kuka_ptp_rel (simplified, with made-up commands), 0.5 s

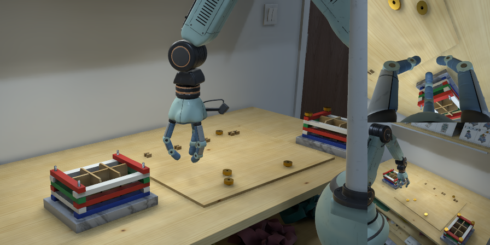R joints -17 31 114 -5 31 -94, 423 130 103, 0 -2 -100, -42 91 -2, 38, tips 0 -28 147, 23 14 146, -23 14 146. Torso joints 308. Base. Camera -402 884 514, 71 -64 -28, -66 -75 1

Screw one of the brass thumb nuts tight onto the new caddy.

PTP_REL {A1 10.63, A2 0.21, A3 11.47, A4 1.84, A5 -12.23, A6 -28.92}
GRIP(38.1)
